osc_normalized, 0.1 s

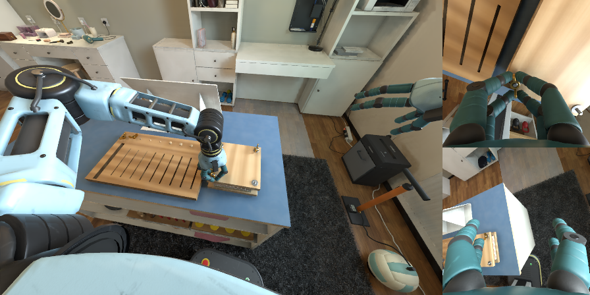R 554 -284 1092, 51 27 -82, -7 -93 -35, 112, tips 19 -66 131, 19 66 131, -19 66 131, -19 -66 131. L 375 126 871, 0 0 -100, 54 -84 0, 1, tips 18 5 131, 19 -12 130, -19 -9 131, -19 7 132. Base. Head 17 50. Camera 127 22 1331, 62 19 -76, 29 -96 0

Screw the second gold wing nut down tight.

[0.000, 0.000, 0.000, 0.000, 0.000, 0.000, -1.00, 0.000, 0.000, 0.000, 0.000, 0.000, 0.000, 0.000, 0.000, 0.000, 0.000, 0.000, 0.000, -0.002, 0.005, 0.000, 0.000, 0.000, -0.097, 1.00, 0.000, -0.058, -0.052, 0.000, 0.077, -0.092, 0.000, 0.071, -0.102, 0.000, -0.068, -0.101, 0.000, 0.000, 0.000, 0.000, 0.000]
